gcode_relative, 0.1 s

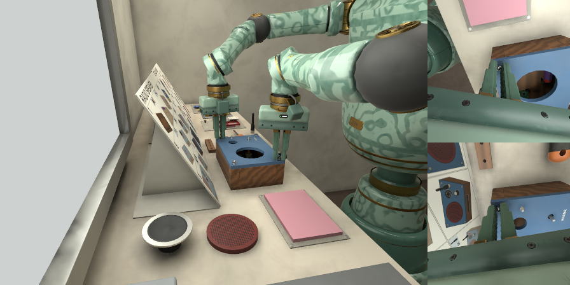R 516 -94 884, -1 1 -100, -97 -25 1, 7. L 375 65 882, 1 -1 -100, 96 -27 1, 8. Base. Camera 556 629 1145, -3 -93 -37, -100 4 -3

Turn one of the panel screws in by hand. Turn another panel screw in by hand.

T1 G91 G1 X0.0 Y0.0 Z0.0 A0.0 B0.0 C0.0 S18.4
T2 G91 G1 X-0.1 Y0.0 Z-0.3 A0.0 B0.0 C0.0 S22.8
